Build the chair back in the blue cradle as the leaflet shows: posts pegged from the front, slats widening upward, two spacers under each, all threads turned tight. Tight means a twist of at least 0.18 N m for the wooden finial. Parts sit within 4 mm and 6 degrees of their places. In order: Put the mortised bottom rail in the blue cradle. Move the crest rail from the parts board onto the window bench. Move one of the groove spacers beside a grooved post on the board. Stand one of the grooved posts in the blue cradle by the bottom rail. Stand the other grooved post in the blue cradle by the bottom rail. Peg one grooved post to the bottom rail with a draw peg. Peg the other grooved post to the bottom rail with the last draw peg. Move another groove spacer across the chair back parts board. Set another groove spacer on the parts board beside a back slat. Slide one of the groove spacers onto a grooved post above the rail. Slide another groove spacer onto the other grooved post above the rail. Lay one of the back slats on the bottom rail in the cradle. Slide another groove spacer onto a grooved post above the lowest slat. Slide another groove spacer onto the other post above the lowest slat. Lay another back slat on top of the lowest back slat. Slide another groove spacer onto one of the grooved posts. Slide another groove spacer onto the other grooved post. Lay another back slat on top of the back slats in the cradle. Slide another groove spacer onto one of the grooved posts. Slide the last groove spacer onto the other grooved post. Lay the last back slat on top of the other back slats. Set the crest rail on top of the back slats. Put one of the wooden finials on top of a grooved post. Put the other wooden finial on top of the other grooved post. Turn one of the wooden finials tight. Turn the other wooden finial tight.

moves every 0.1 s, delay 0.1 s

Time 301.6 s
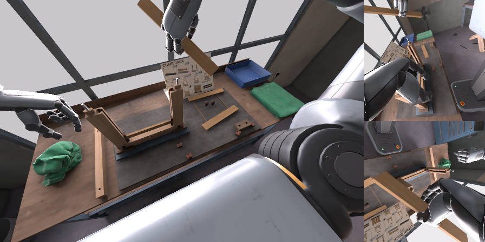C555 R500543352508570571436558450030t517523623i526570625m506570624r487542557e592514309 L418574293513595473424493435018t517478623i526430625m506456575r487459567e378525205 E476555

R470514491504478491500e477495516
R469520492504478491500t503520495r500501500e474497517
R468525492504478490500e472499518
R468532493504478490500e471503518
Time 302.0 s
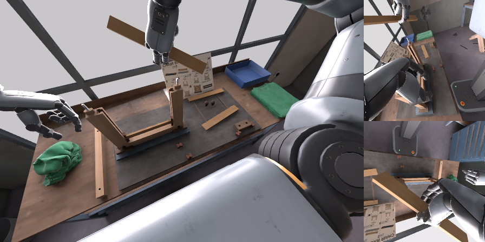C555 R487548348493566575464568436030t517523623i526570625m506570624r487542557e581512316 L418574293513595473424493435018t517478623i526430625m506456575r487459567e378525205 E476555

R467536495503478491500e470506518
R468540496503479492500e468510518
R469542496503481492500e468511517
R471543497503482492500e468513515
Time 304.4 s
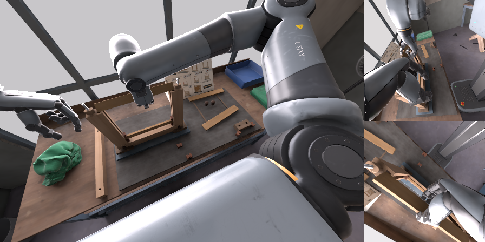C555 R460590344465561571527579445030t517523623i526570625m506570624r486543557e553524331 L418574293514595473424493435018t517478623i526430625m506456575r487459567e378525205 E476555

R501502496517500508500
R501503496517500508500e501504501
R501505496517500508500
R501506496517500507500
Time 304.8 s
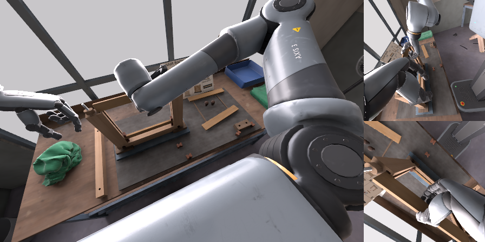C555 R460590343459538583516593466030t517523623i526570625m506570624r486543557e554526331 L418574293514595474424493435018t517478623i526430625m506456575r487459567e378525205 E476555

R501507496517500507500
R501507497515499507500
R501507497511499506500
R501504498506500503500
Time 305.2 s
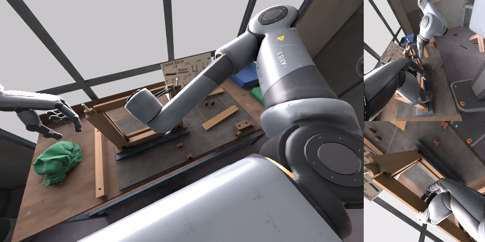C555 R460592342456513589506599489030t517523623i526570625m506570624r486543557e552531333 L418575293514595473424493435018t517478623i526430625m506456575r487459567e378525205 E476555

hold
R500500500501500500500
hold
hold
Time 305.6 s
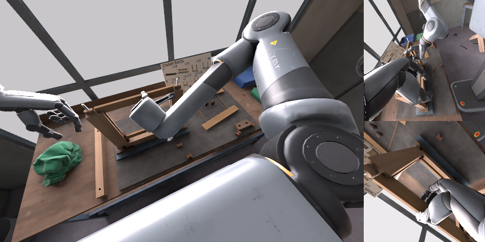C555 R461593341456507589503600494030t517523623i526570625m506570624r486543557e551533333 L418575293514595473424493435018t517478623i526430625m506456575r487459567e378525205 E476555

R501506500
R500514500
R500524499
R500532499
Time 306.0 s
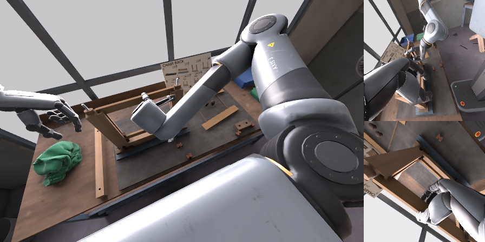C555 R460596341456506590503600494030t517523623i526570625m506570624r486543557e551535334 L418575293514595473424493435018t517478623i526430625m506456575r487459567e378525205 E476555

R500535499501500500500
R500537499e488521501
R500537499e489521501
R500537500500500500500e489522500
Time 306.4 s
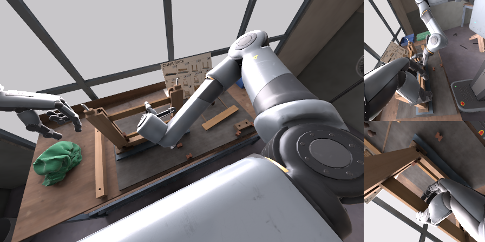C555 R460611341456506590503600495030t517523623i526570625m506570624r486543557e546544334 L418575293514595473424493435018t517478623i526430625m506456575r487459567e378525205 E476555

R500536500 Le501497500
R501536499501500500500
R501534499
R500533499
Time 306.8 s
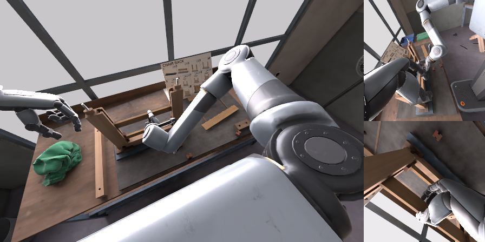C555 R460626341457505590502600496030t517523623i526570625m506570624r486543557e542553334 L418574293514596474424493435018t517478623i526430625m506456575r487459567e378524205 E476555

R500526499
R500519499
R500512500
R500506500
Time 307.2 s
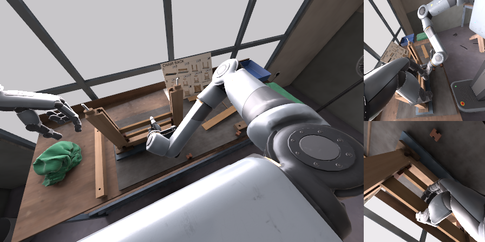C555 R460638341457504590502600496030t517523623i526570625m506570624r486543557e539561333 L418574293514595473424493435018t517478623i526430625m506456575r487459567e378525205 E476555

R500502499
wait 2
Rt500510498i500494499m500495498
Rt499500500i500499500m500499500
Rt500499500i500501500m500501500
Rt500499500i500502500m500502500
